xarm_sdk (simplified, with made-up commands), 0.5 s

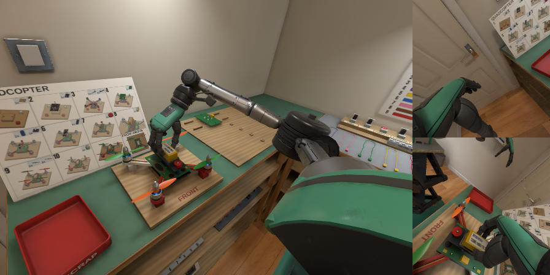R 504 -316 979, -1 0 -100, 3 100 0, 28, tips 15 26 124, 24 69 125, 6 69 125, -10 40 61, -21 40 55. L 432 286 1086, 1 0 -100, -100 1 -1, 96, tips 15 12 123, 21 -106 124, 4 -106 125, -13 -107 122, -28 -104 102. Base. Head -46 26. Camera 128 -66 1304, 56 -64 -52, -71 -70 10
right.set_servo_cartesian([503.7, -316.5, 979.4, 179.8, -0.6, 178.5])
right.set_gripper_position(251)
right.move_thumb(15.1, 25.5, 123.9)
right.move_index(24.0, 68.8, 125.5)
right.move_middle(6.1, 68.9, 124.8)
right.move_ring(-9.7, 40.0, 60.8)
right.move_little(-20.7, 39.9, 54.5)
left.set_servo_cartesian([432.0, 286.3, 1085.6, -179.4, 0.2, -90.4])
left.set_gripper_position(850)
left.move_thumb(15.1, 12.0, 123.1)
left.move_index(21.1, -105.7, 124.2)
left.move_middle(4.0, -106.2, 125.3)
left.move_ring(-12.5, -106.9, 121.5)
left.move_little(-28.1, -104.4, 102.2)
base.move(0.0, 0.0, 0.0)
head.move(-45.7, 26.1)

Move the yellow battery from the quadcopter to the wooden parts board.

right.set_servo_cartesian([504.0, -316.5, 992.8, 179.9, -0.6, 178.6])
right.set_gripper_position(121)
right.move_thumb(17.6, 51.2, 115.3)
right.move_index(22.1, 55.4, 121.9)
right.move_middle(5.5, 56.7, 120.5)
right.move_ring(-9.7, 41.1, 57.1)
right.move_little(-21.2, 40.9, 51.0)
left.set_servo_cartesian([431.9, 286.3, 1085.7, -179.4, 0.2, -90.4])
base.move(0.0, 0.1, 0.0)
head.move(-45.6, 26.1)
